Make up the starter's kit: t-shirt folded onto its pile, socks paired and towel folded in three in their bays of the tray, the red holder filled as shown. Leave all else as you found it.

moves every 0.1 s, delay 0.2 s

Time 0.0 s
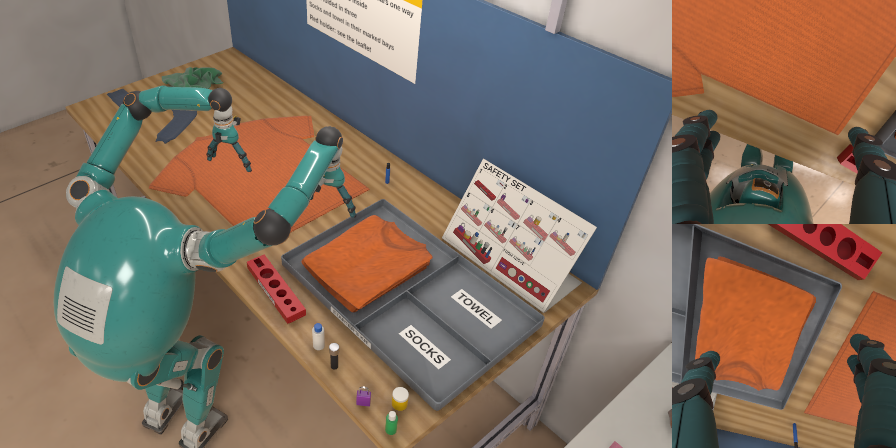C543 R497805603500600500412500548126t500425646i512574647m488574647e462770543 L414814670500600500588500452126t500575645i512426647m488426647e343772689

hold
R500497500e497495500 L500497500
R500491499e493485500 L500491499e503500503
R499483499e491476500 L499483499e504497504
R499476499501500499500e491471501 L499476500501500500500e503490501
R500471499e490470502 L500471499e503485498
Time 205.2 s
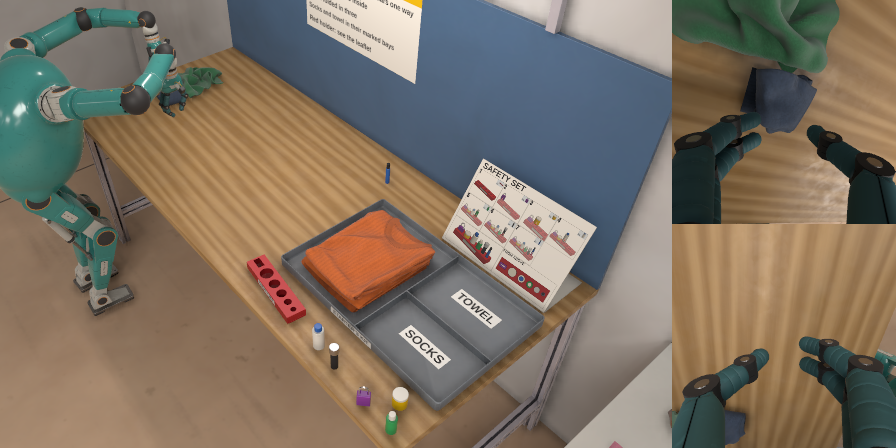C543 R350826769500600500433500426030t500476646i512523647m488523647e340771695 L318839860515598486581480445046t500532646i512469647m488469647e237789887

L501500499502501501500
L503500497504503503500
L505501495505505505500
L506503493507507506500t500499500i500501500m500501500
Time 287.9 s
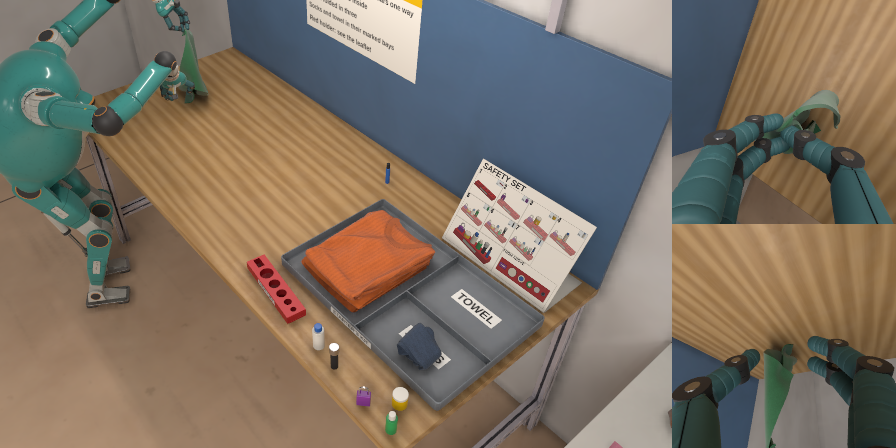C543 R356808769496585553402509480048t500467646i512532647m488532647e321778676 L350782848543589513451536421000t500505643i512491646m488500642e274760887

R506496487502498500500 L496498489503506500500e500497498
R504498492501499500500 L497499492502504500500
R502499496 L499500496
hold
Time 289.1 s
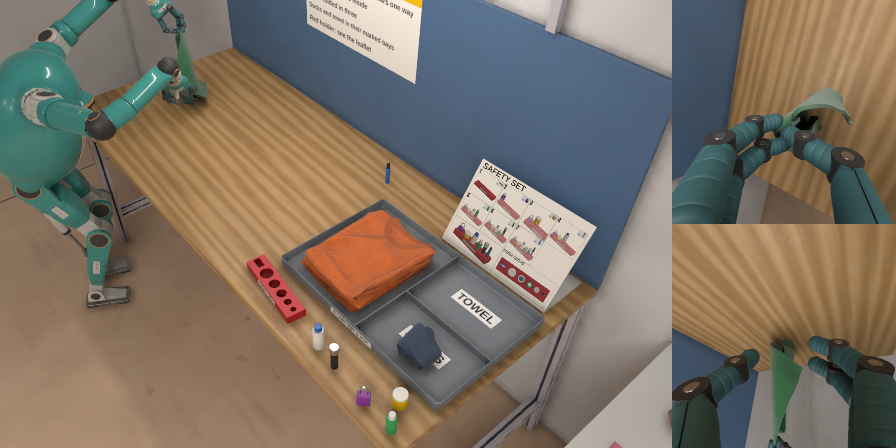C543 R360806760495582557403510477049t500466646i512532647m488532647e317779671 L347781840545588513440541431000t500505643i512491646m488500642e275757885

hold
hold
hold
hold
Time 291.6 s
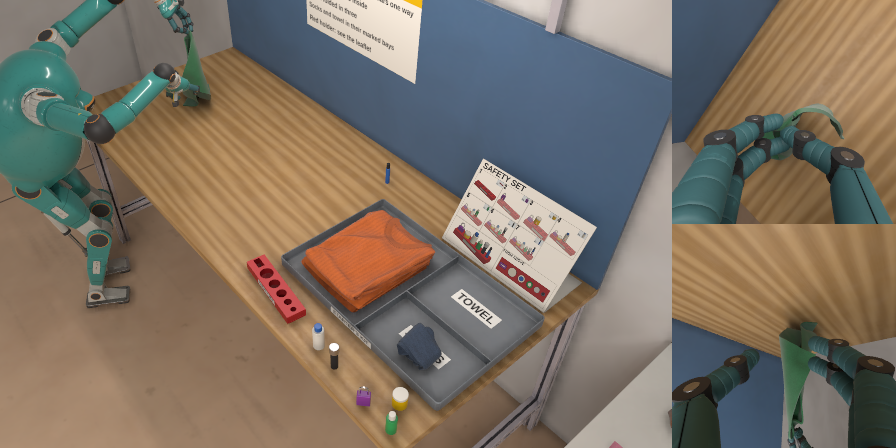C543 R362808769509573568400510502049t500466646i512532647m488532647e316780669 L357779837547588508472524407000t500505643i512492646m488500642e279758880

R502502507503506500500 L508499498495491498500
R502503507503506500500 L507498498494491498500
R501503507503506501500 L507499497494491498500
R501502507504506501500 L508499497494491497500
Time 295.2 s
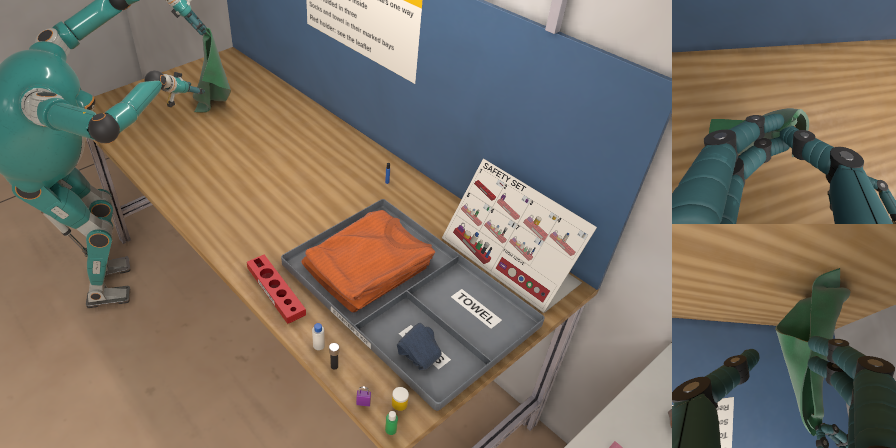C543 R367812784538557573411500546049t500466646i512532647m488532647e318782672 L373777832555584505538481409000t500505643i512492646m488500643e287759870

hold
hold
hold
hold
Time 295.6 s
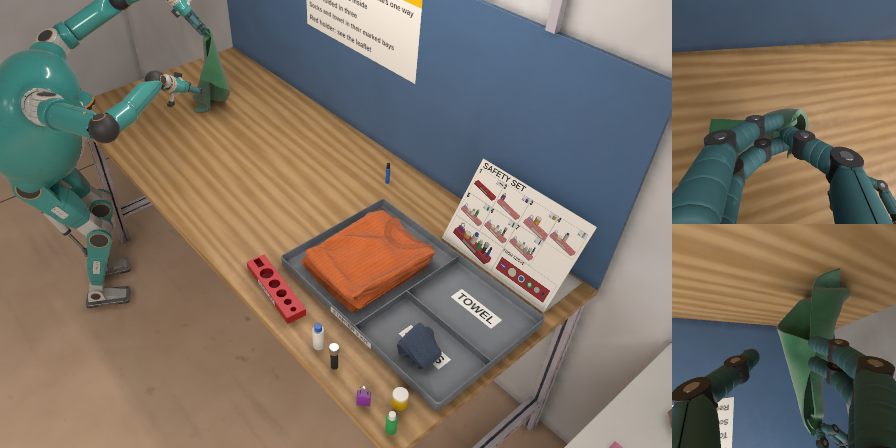C543 R367812784538557573411500546049t500466646i512532647m488532647e318782672 L373777832555584505538481409000t500505643i512492646m488500643e287759870

hold
hold
hold
hold
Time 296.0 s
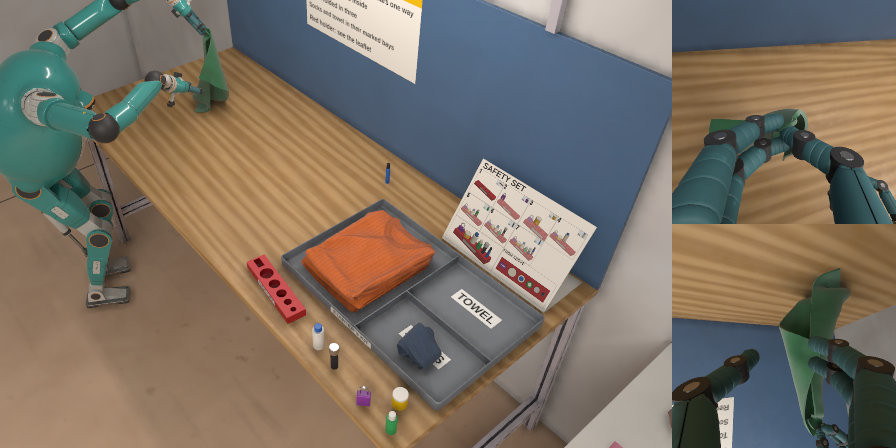C543 R367812784538557573411500546049t500466646i512532647m488532647e318782672 L373777832555584505538481409000t500505643i512492646m488500643e287759870

hold
hold
hold
hold
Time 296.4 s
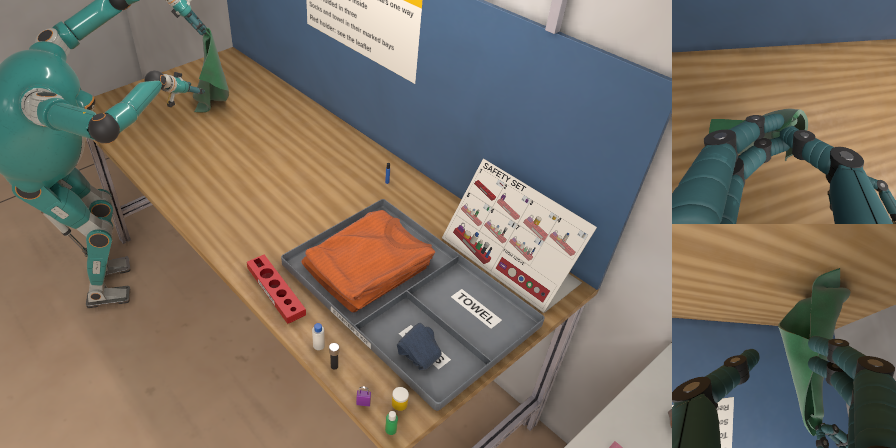C543 R367812784538557573411500546049t500466646i512532647m488532647e318782672 L373777832555584505538481409000t500505643i512492646m488500643e287759870

hold
hold
hold
hold
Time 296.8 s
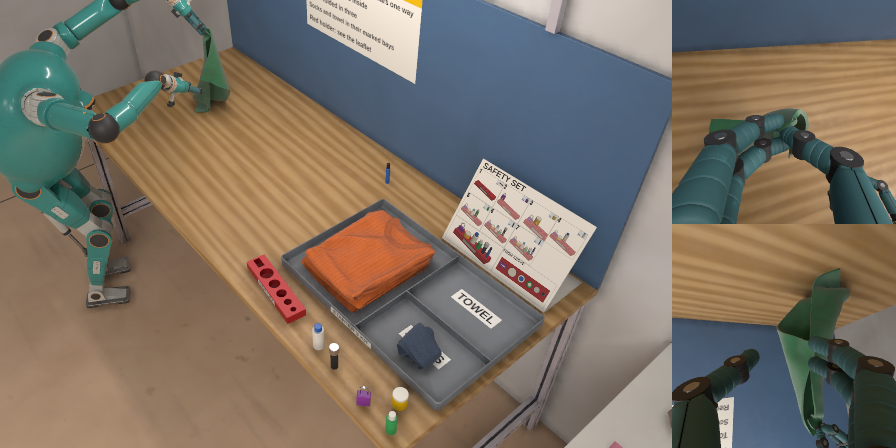C543 R367812784538557573411500546049t500466646i512532647m488532647e318782672 L373777832555584505538481409000t500505643i512492646m488500643e287759870

hold
R499500503501501500500
R498500507501503500500t500501500
R497500511501506501500
R497500514501507501500i500499500m500499500
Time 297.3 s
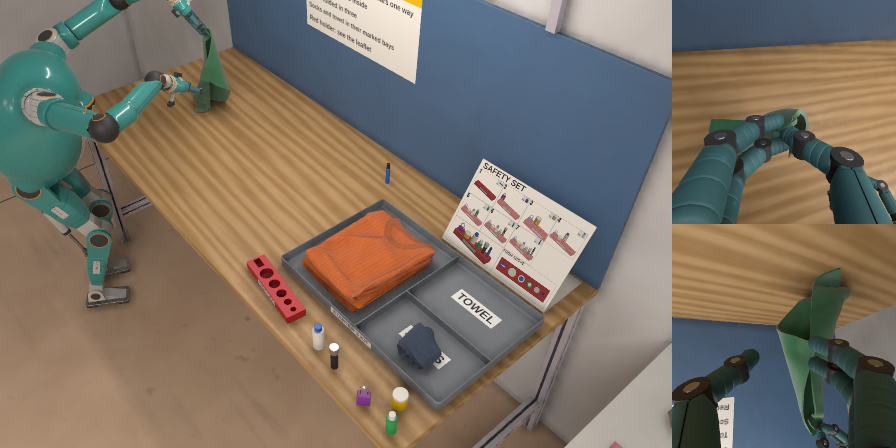C543 R367812785538557573412500547049t500466646i512532647m488532647e319782672 L373777832555584505538481409000t500505643i512492646m488500643e287759870

R496499515501508501500
R496499516502508501500t500501500
R496499516502508500500e510502517
R496500516502509500500i500499500
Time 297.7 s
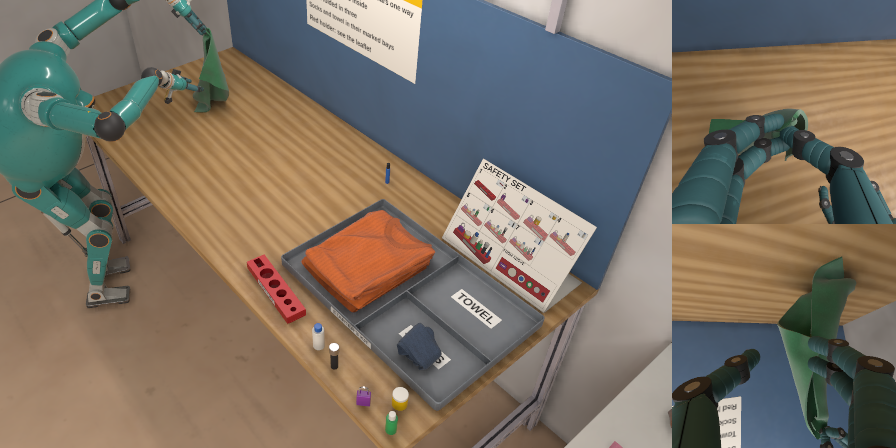C543 R366812790545556569417498556048t500467646i512532647m488532647e322783677 L373777832555584506538482409000t500505643i512492646m488500643e287759870

R496500516502509501500t500501500m500499500
R496500516502508501500
R496499516501508501500t500505499i500496499m500497499
R497499516501509501500t500501500i500499500m500499500
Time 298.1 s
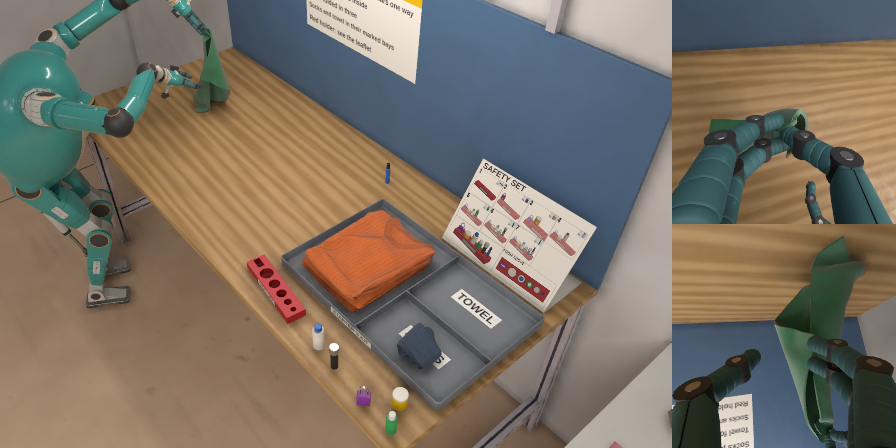C543 R364811797554554565425495566046t500468646i512531647m488531647e327785685 L373777832555584506538482409000t500505643i512492646m488500643e287760870

R497499515502508500500t500501500i500499500m500499500
R497500513501507500500
R498500510501505501500e505508517
R499500506501504501500e503510512
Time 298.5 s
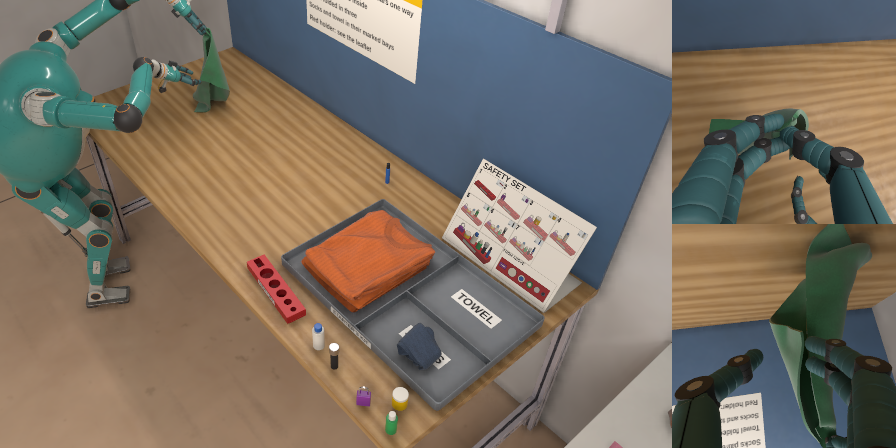C543 R363811804561553559434492575043t500470646i512529647m488530646e331787695 L373777832555584506538482409000t500505643i512492646m488500643e287759870

R499501503e502507506
hold
R500500500
hold
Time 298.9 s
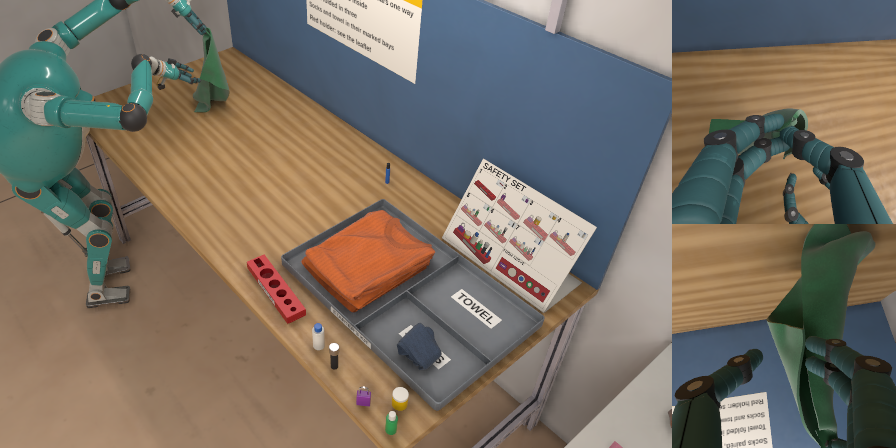C543 R362811807564553556439491579043t500470646i512529647m488530646e333790700 L373777832555584505538481409000t500505643i512492646m488500643e287759870

hold
hold
hold
hold
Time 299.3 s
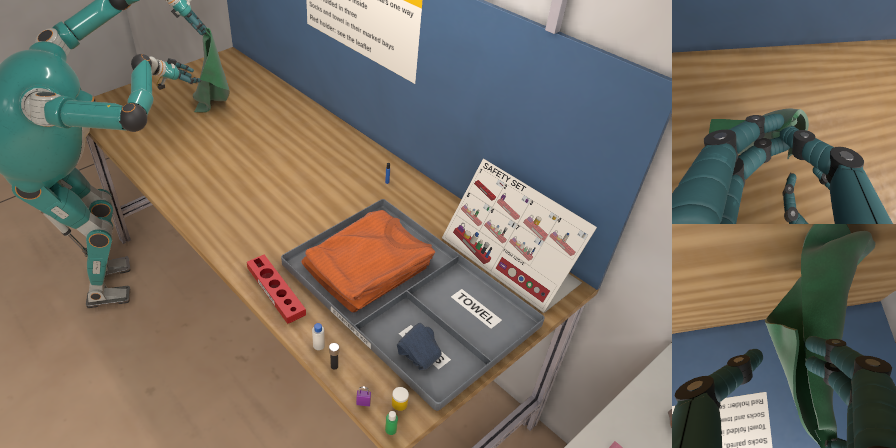C543 R362811807564553556439491579043t500470646i512529647m488530646e333790700 L373777832555584505538481409000t500505643i512492646m488500643e287759870

hold
hold
hold
hold
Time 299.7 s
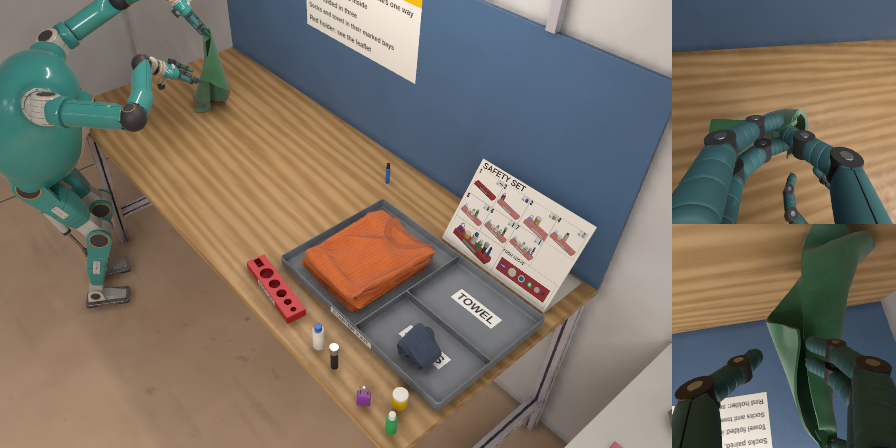C543 R362811807564553556439491579043t500470646i512529647m488530646e333790700 L373777832555584505538481409000t500505643i512492646m488500643e287759870

hold
hold
hold
hold
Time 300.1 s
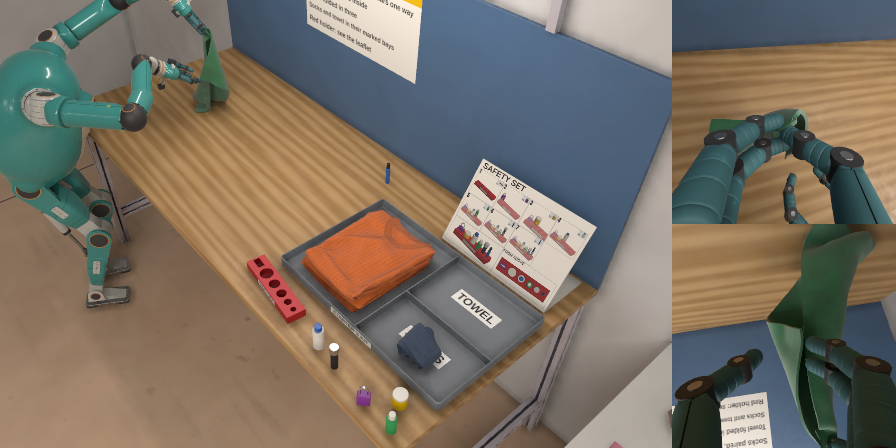C543 R362811807564553556439491579043t500470646i512529647m488530646e333790700 L373777832555584505538481409000t500505643i512492646m488500643e287759870

hold
hold
R502501503
R504502507e502509507
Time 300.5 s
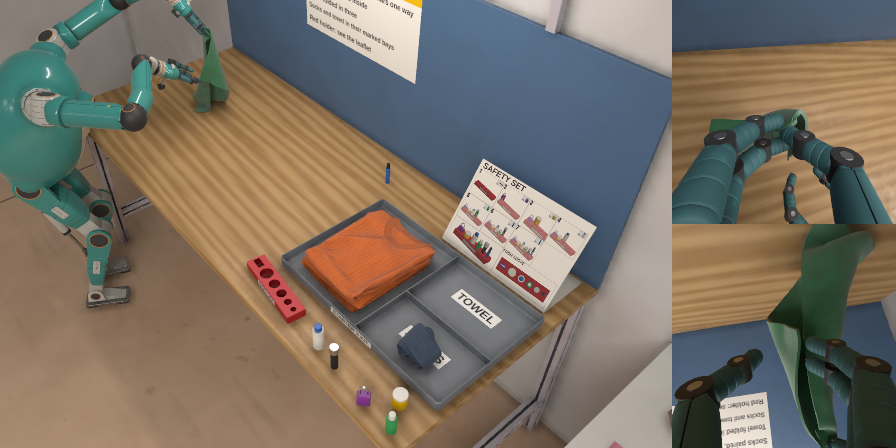C543 R362811807564553556439491579043t500470646i512529647m488530646e333790700 L373777832555584505538481409000t500505643i512492646m488500643e287759870

R506504510e502515511
R508505511e502513512
R510505512e502507512
R511507512
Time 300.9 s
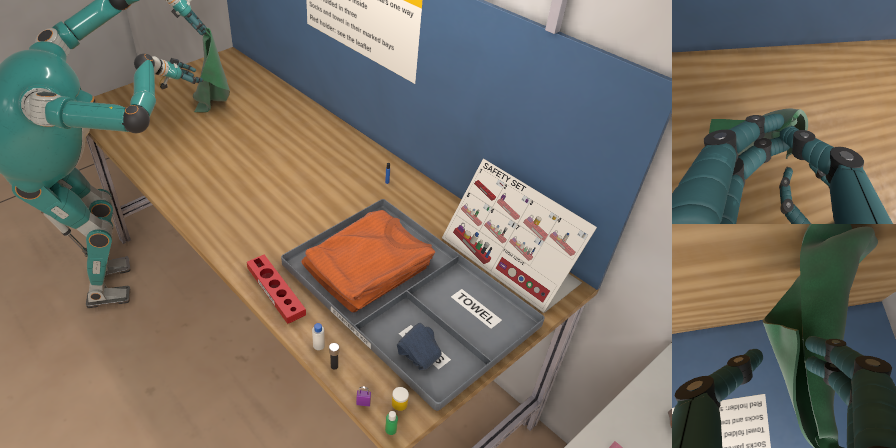C543 R364812810564553556439491579043t500470646i512529647m488530646e333794703 L373777832555584506538481409000t500505643i512492646m488500643e287759870

R511506510
R510507508
R508506506
R505504504
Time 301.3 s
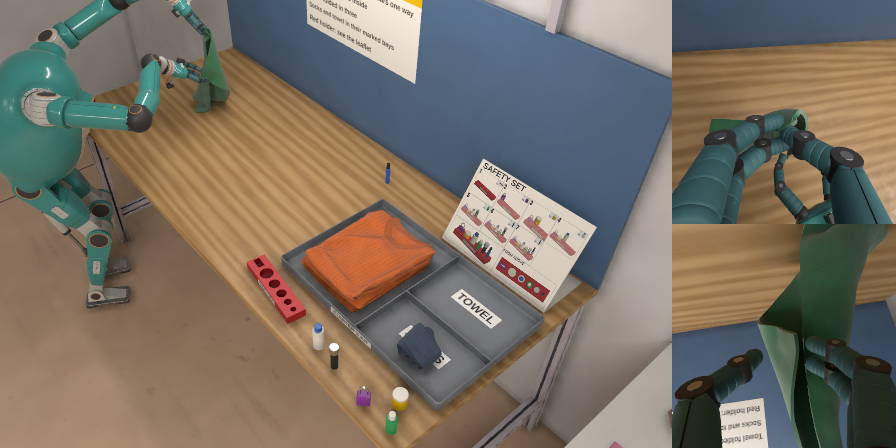C543 R369815815564553556439491579043t500470646i512529647m488530646e334796708 L373777832555584506538482409000t500505643i512492646m488500643e287759870

hold
hold
R500499500
hold
hold
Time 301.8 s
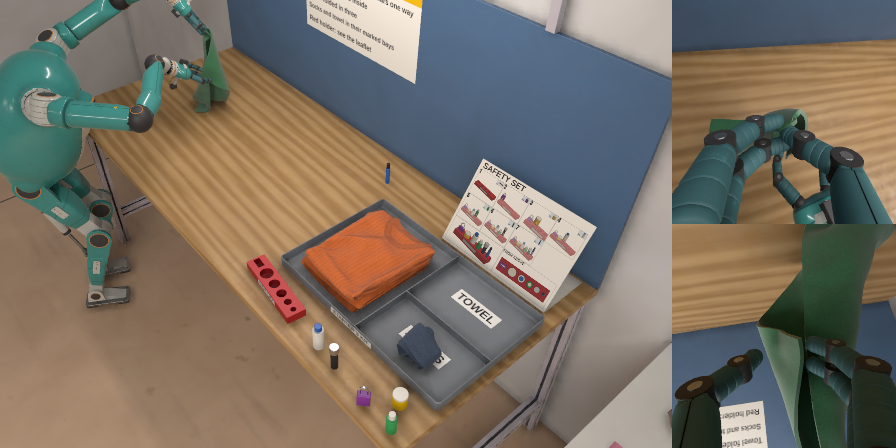C543 R371816817564553556439491579043t500470646i512529647m488530646e334798710 L373777832555584505538481409000t500505643i512492646m488500643e287759870

hold
hold
Rt500503500i500497500m500497500
Rt500503499m500498500
Rt500502500m500498500
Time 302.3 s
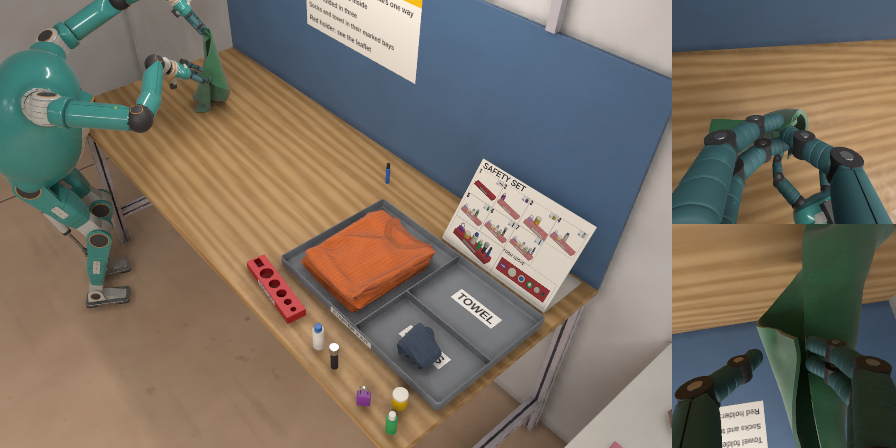C543 R371816817564553556439491579042t500470646i512529647m488530646e334798710 L373777832555584505538481409000t500505643i512492646m488500643e287759870

Rt500504499i500497499m500498499
Rt500502500i500497500m500498500
hold
Rt500506499i500495499m500495500
Rt500500501i500499500m500500501
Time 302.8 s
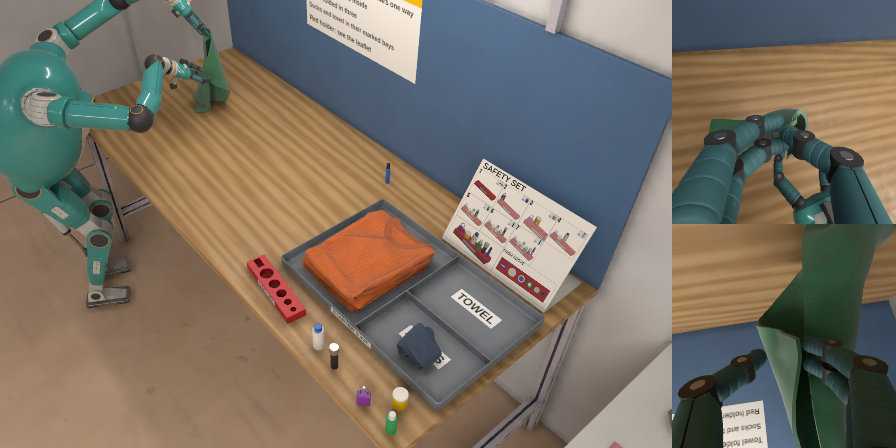C543 R371816817564553556439491579034t500474645i512525646m488526646e334798710 L373777832555584505538481409000t500505643i512492646m488500643e287759870

Rt500505499i500496499m500497499
Rt500501501i500499501m500498501
Rt500503500i500498500m500497500
Rt500507498i500495499m500494499
Rt500502500i500497500m500496500
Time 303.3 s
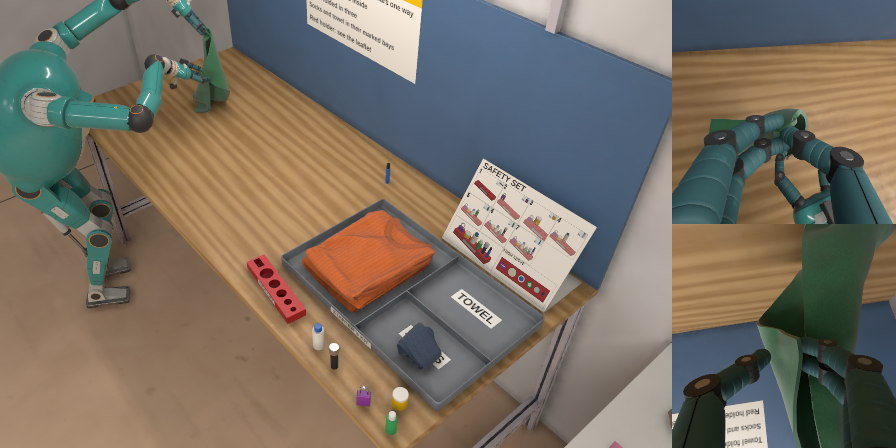C543 R371816817564553556439491579027t500478645i512521646m488523646e334798710 L373777832555584505538481409000t500505643i512492646m488500643e287759870

Rt500502500i500498500m500498500
Rt500498502i500500501m500499501
Rt500501500i500499500m500499500
Rt500502500i500498500m500497500
Rt500503499
Rt500501500
Rt500502499i500498499m500498499
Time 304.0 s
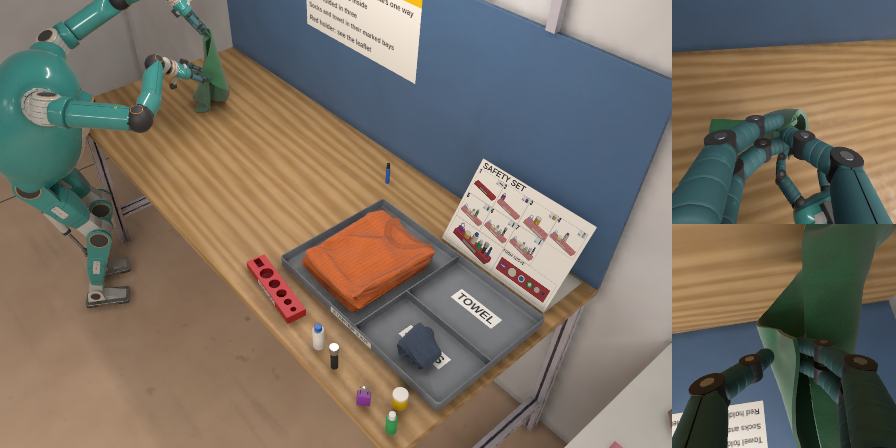C543 R371816817564553556439491579018t500482645i512518646m488518647e334798710 L373777832555584505538481409000t500505643i512492646m488500643e287759870

Rt500501500i500498500m500498500
Ri500499500
Rt500507498i500495499m500494499
Rt500501501i500499501m500498501
Rt500502499i500498499m500498499
Rt500507498i500494498m500494498
Rt500500501i500499500m500499500
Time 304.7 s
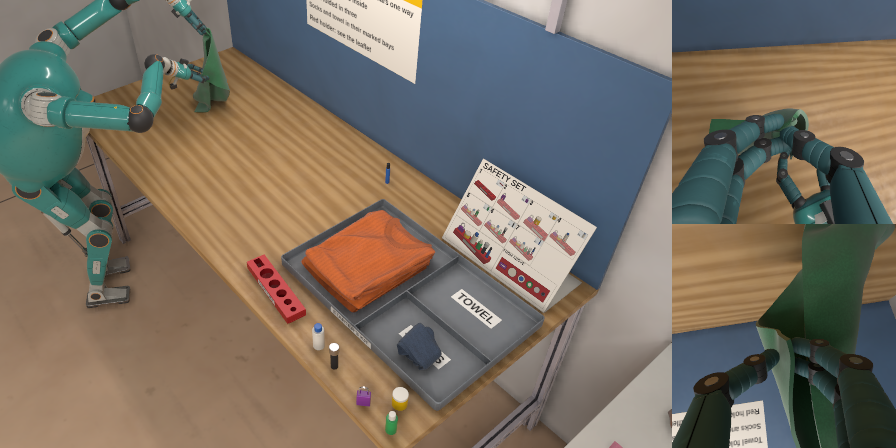C543 R371816817564553556439491579008t500488644i512513646m488512646e334798710 L373777832555584505538481409000t500505643i512492646m488500643e287759870

Rt500504499i500497499m500496499
Rt500496502i500503502m500503502
Rt500504499i500498500m500497499
Rt500509496i500494498m500493497
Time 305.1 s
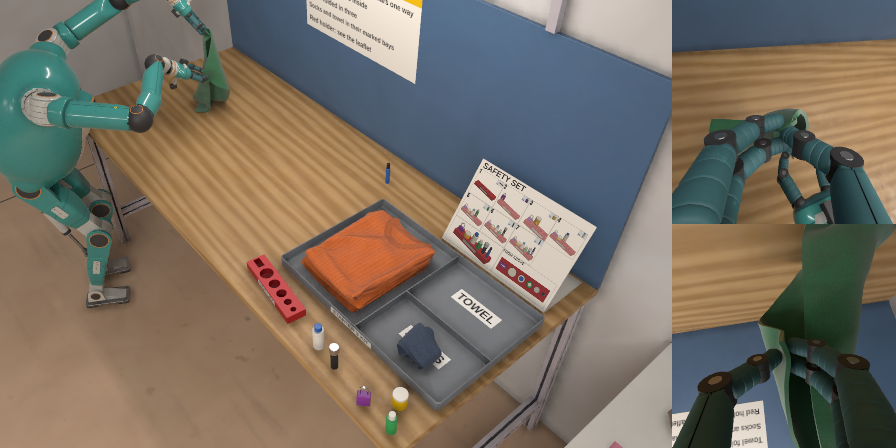C543 R371816817564553556439491579004t500489644i512511645m488510646e334798710 L373777832555584505538481409000t500505643i512492646m488500643e287759870

Rt500517492i500487495m500487494
Rt500517491i500486494m500486494
hold
hold
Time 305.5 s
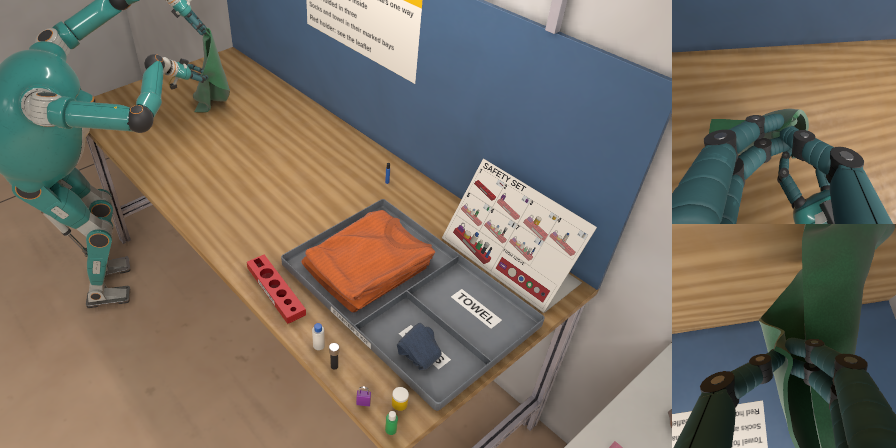C543 R371816817564553556439491579000t500493643i512508645m488508645e334798710 L373777832555584505538481409000t500505643i512492646m488500643e287759870

Rt500516491i500487494m500487494
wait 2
R499498499499499499500 L499499500501501500500
R499496497497498498500 L497497500502503500500
R498494494496497498500 L496495500504505500500
R497492492495496498500 L495495499505506500500
R497490491494496497500 L494495499506507499500
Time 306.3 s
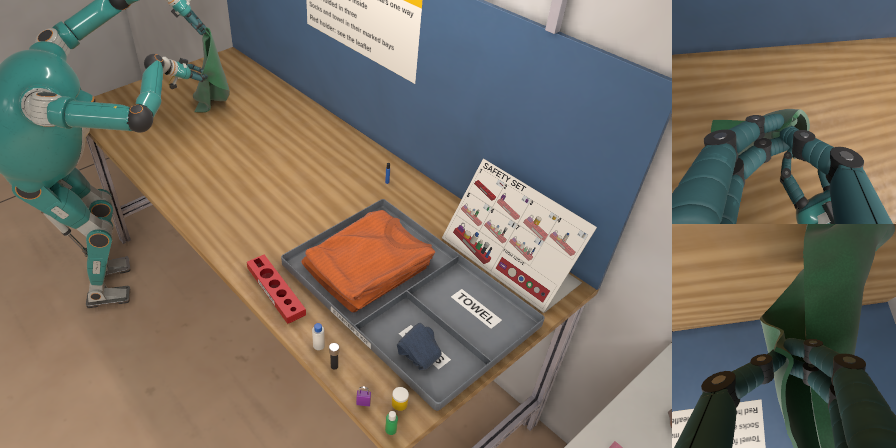C543 R371815816564553556438493578000t500494643i512508645m488507645e334797709 L372776832555584506536483408000t500505643i512492646m488500643e287759871

R497489491493496497500 L494494499506508499500
R497489491493496497500e498484493 L494494499506508500500
R498488491494496497500e498484492 L493494499506507500500
R498487491494495497500 L493494499506507500500
